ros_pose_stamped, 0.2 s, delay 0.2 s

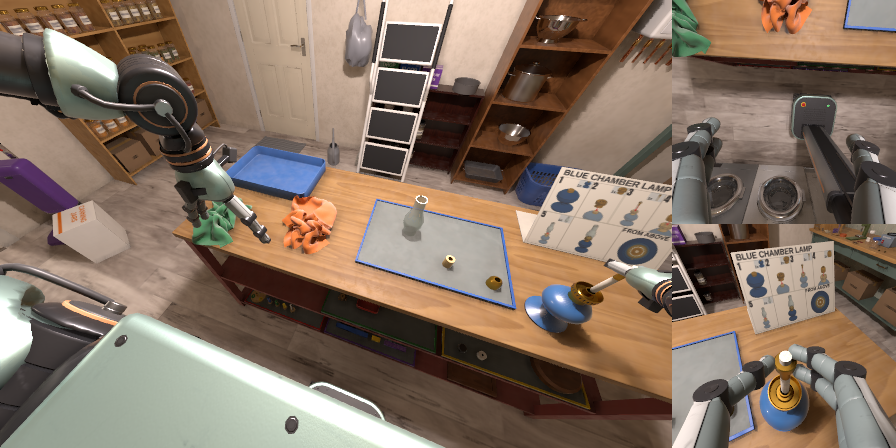R 579 -521 286, 76 -32 -57, -36 -93 5, 14, tips 0 -17 145, 12 13 147, -12 16 146. L 322 311 405, 0 0 -100, 0 -100 0, 126, tips 0 75 145, 12 -74 147, -12 -74 147. Base. Camera 125 25 738, 62 22 -76, 33 -94 0
right_pose: {position: {x: 0.5789, y: -0.5209, z: 0.2862}, orientation: {x: 0.873, y: -0.149, z: 0.453, w: 0.106}}
right_gripper: {position: 0.0144}
right_thumb: {thumb_x: 0.0000, thumb_y: -0.0169, thumb_z: 0.1454}
right_index: {index_x: 0.0115, index_y: 0.0128, index_z: 0.1468}
right_middle: {middle_x: -0.0115, middle_y: 0.0163, middle_z: 0.1460}
left_pose: {position: {x: 0.3216, y: 0.3115, z: 0.4050}, orientation: {x: 1.000, y: 0.000, z: -0.001, w: 0.000}}
left_gripper: {position: 0.1261}
left_thumb: {thumb_x: 0.0000, thumb_y: 0.0751, thumb_z: 0.1454}
left_index: {index_x: 0.0115, index_y: -0.0741, index_z: 0.1465}
left_middle: {middle_x: -0.0115, middle_y: -0.0741, middle_z: 0.1465}
base: {forward: 0.0000, left: 0.0000, turn_left: 0.000}

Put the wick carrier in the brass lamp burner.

right_pose: {position: {x: 0.5791, y: -0.5206, z: 0.2761}, orientation: {x: 0.873, y: -0.149, z: 0.453, w: 0.106}}
right_gripper: {position: 0.0000}
right_thumb: {thumb_x: 0.0000, thumb_y: -0.0098, thumb_z: 0.1429}
right_index: {index_x: 0.0115, index_y: 0.0088, index_z: 0.1457}
right_middle: {middle_x: -0.0115, middle_y: 0.0101, middle_z: 0.1447}
left_pose: {position: {x: 0.3219, y: 0.3116, z: 0.4048}, orientation: {x: 1.000, y: 0.000, z: -0.001, w: 0.000}}
base: {forward: 0.0001, left: 0.0000, turn_left: 0.000}
